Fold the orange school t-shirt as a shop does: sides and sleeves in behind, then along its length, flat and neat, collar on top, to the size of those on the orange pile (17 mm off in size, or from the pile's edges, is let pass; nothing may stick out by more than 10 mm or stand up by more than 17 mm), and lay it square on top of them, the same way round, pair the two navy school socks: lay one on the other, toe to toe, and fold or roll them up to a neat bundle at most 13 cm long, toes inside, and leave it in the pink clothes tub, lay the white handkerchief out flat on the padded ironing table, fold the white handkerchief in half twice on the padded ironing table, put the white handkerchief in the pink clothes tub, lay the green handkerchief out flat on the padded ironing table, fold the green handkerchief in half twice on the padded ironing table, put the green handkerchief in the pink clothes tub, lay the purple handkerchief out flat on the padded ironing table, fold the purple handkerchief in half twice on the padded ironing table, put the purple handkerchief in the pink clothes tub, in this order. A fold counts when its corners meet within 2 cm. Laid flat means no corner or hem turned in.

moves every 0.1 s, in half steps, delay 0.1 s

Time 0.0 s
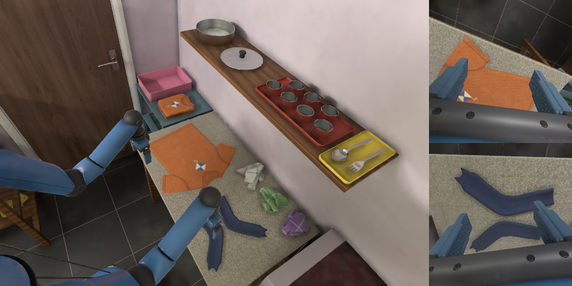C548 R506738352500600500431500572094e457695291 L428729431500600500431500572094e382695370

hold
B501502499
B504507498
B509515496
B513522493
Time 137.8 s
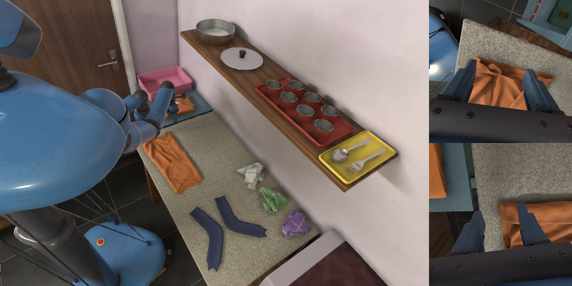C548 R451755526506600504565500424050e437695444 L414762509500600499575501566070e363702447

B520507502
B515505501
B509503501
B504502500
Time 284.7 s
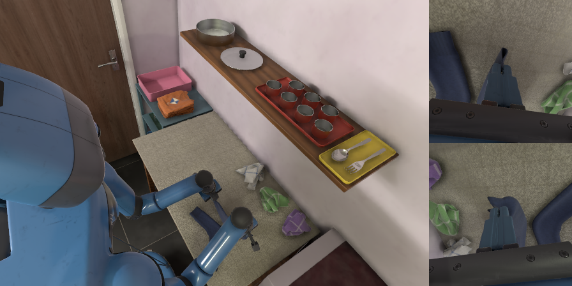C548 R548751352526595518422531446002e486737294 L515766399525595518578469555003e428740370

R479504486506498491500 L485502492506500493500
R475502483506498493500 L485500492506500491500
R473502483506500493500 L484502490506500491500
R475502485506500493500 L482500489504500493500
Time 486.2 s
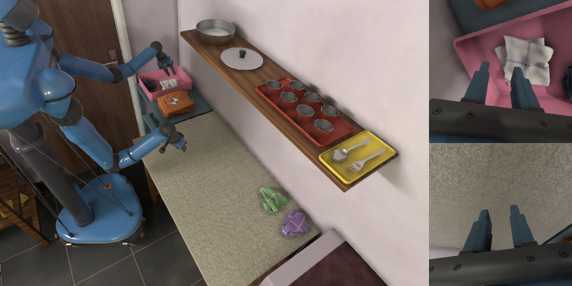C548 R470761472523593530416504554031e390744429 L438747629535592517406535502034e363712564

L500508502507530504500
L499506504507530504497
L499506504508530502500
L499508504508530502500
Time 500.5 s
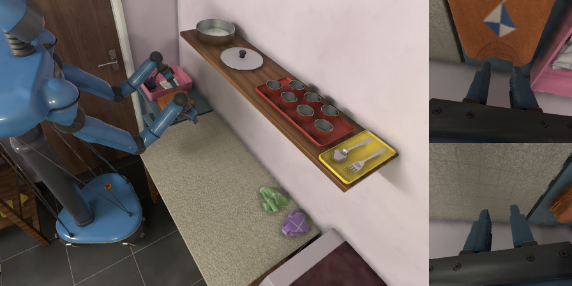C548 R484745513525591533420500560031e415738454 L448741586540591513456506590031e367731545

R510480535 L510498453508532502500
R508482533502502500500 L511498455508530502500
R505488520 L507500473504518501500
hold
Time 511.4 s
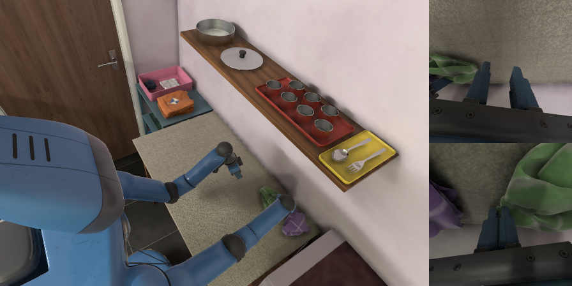C548 R608781405530583546416500554002e529725327 L546757431541591509478500598031e463749395

R493504502
hold
hold
R498504501
hold
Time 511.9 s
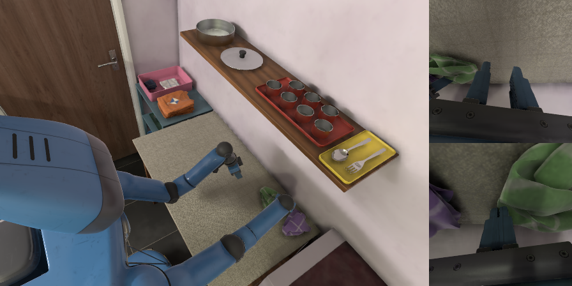C548 R607781405530583546416501554002e528726327 L546757431541591509478500598031e463749395

hold
R490486499 L493502502502508500500
R484468498 L484504504504518501500
R484456498 L482502506504520499500
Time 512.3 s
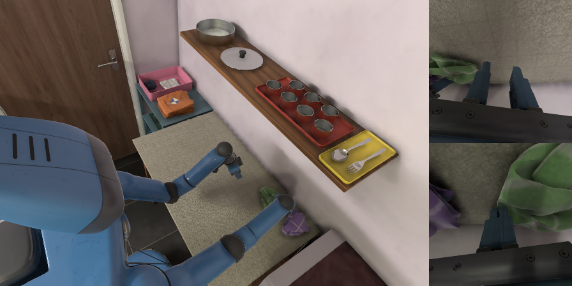C548 R606779405530584546416500554002e527729327 L545758431541591508482499598031e462750396

R483456496 L482502506504520499500
R471458491500506502500 L480508505506524500500
R460460486500510502500 L481512503507528498500
R454460484500512500500 L479514503507528498500
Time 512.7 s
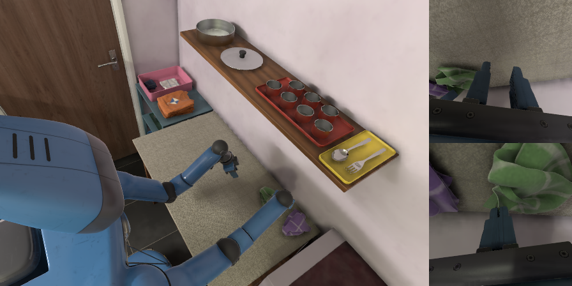C548 R602770404530584545417500556002e524733326 L542759432543590505497496600031e460751396

R453460484500514500500 L478514505507528498500
R453460484500514500500 L479514503507528498500
R451460481500514500500 L479514503507528498500
R449466475500518500500 L479514501505528495500
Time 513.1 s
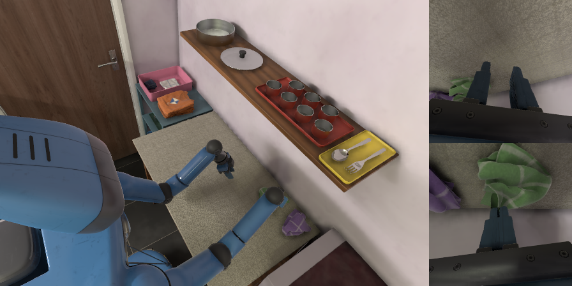C548 R592761400535584542423500564002e517741324 L537762433545589500519490598031e455754397

R446474468500522498500 L478516497504528493500
R443478465503522497500 L477514494502528492500
R443478463503522497500 L477514492502530492500
R443478463503522497500 L477514494502528492500
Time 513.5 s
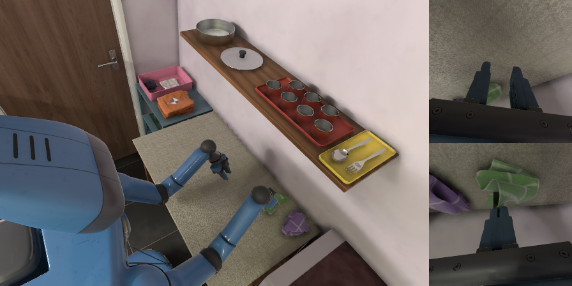C548 R580755394543582538433500575002e509749322 L532766432549587493540486591031e449758397

R449480466502522499500 L479514495502526492500
R470488480500514500500 L486508497501516496500
R491498494
R500500500 L500500500500500500500
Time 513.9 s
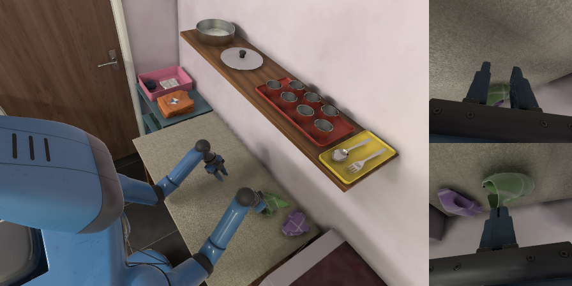C548 R569751387549581533445500583002e502754320 L528768431551585485555482582031e445760397

hold
hold
R500496500 L500496500
R500488500e498490500 L500488500e502490500
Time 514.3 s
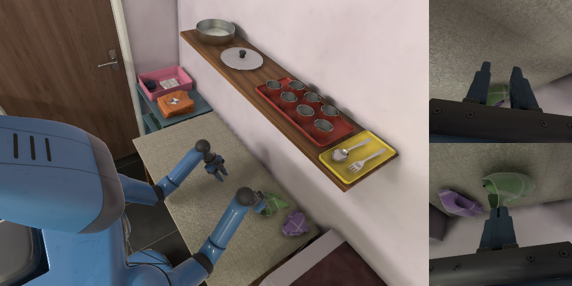C548 R569751387549581532445500583002e502754320 L528768431551585485555482582031e445760397

R500476500e498478500 L500476500e500476500
R500464498e498466500 L500464500e500464500
R499454498e500460500 L498454500e501458502
R498448500e501456502 L498448500e503456503
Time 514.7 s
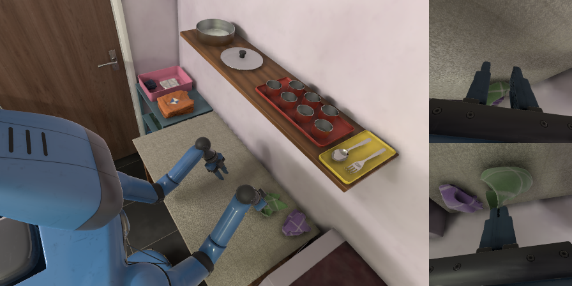C548 R569746387549581532445500583002e502749320 L528763431551585485555482582031e445755397

R500454500e500458502 L500452500e501458502
R500460500e498460500 L500460500e500460500
R500458500e500460500 L500458498e500460500
R500460500e498462500 L500460498e500460500
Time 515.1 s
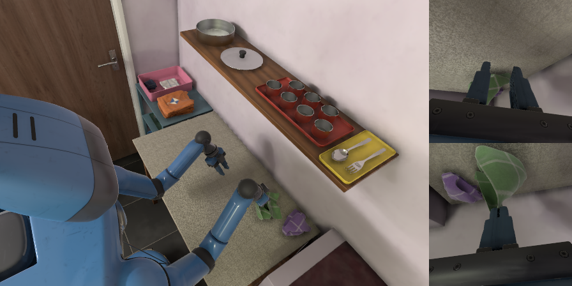C548 R569735387549581532445500583002e502739320 L528753431551585485555482582031e446746397

R500462500e498462500 L500462500e500460500
R498462500e498462500 L498462500e498460500
R498458500e498460500 L498458500e500460500
R500458500e498460500 L500458500e500460500
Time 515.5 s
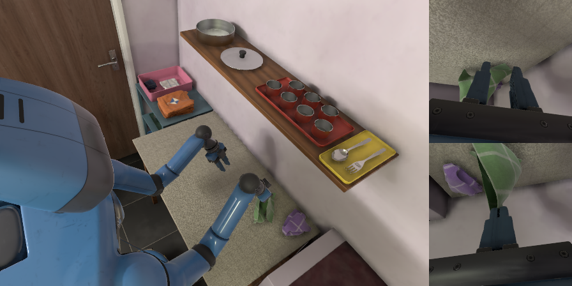C548 R569726387549581532445500583002e502730320 L528744431551585485555482582031e446737397

R500458500e500460500 L500458500e500460500
R500460498e498462500 L500460500e500460500
R500464498e499462498 L500464500e498460500
R500472500e495466495 L500472500e495462497
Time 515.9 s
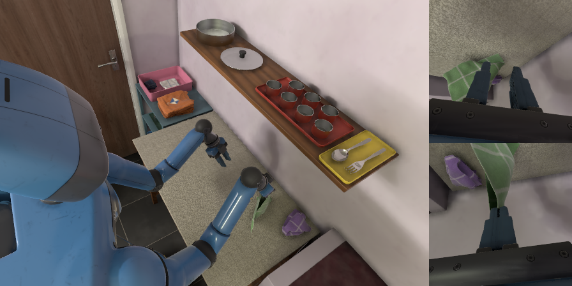C548 R569717387549581532445500583002e502721320 L528735431551585485555482582031e446727397

R500484500e495480497 L498484500e497478497
hold
L500500500
hold
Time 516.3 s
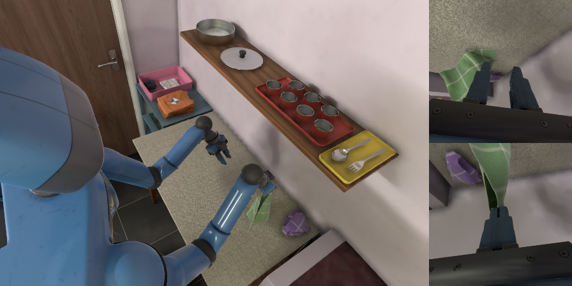C548 R569714387549581532445500583002e502717320 L528731431551585485555482582031e445722397

hold
R498498500
hold
hold
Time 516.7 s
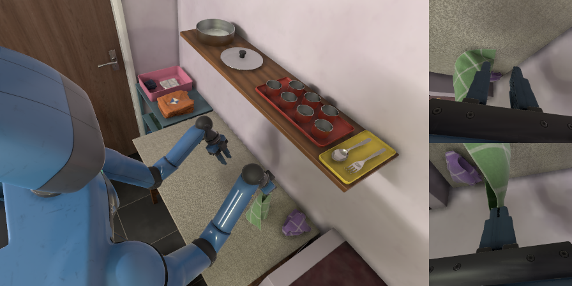C548 R569713387549581532445500583002e502717320 L528731431551585485555482582031e445723397

hold
hold
hold
hold
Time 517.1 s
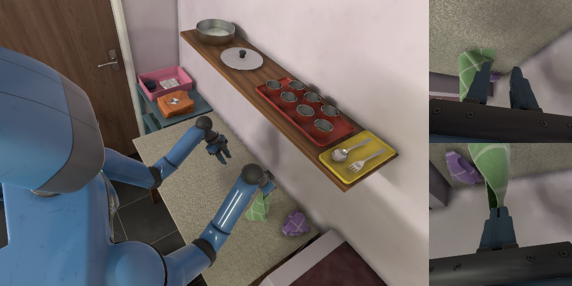C548 R569713387549581532445500583002e502717320 L528731431551585485555482582031e445723397

hold
hold
hold
hold
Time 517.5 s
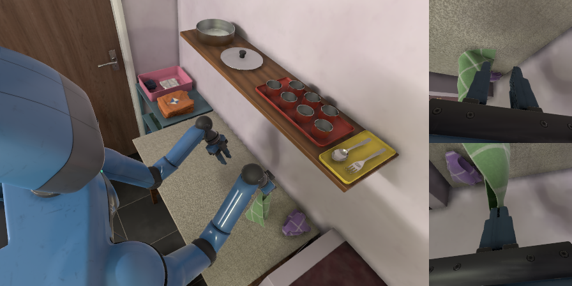C548 R569713387549581532445500583002e502717320 L528731431551585485555482582031e445722397

hold
hold
hold
hold
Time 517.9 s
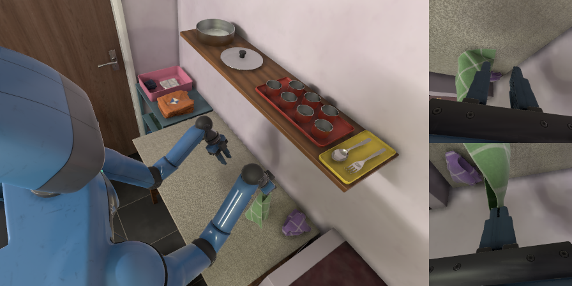C548 R569713387549581532445500583002e502717320 L528731431551585485555482582031e445722397

hold
hold
hold
hold
